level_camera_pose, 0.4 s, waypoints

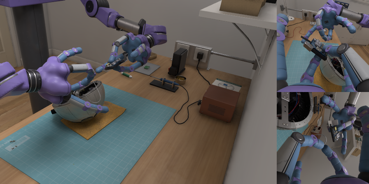R -131 349 665, 67 26 69, 57 -78 -25, 0, tips 0 -10 163, 116 0 177, 0 9 163, -115 0 177. L -61 327 758, -60 20 -78, -55 -81 21, 4, tips 0 12 178, 116 0 177, 0 -11 178, -115 0 177. Camera 1336, 4 50 86, 100 -8 0
R467587416567526569557422475000t500500500i500500500m500500500r500500500 L485582439440520422445419521004t500500500i500500500m500500500r500500500

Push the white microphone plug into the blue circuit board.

R470581425570504571554432451000t500503497m499493495 L485582439440520422445419521000t499471479i500500499m502544460
